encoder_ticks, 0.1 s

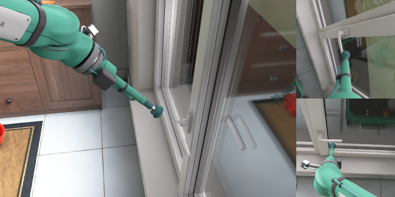R joints 37 -11 24 112 -69 47 -9, 361 -448 940, -1 -67 -74, 0 -74 67, 40. Torso joints 430. Camera -153 -338 1423, 76 -12 -64, -15 -99 1
2470,1922,2326,3327,1264,2587,1945,40,430

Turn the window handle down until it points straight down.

2452,1891,2419,3339,1059,2585,2161,40,430
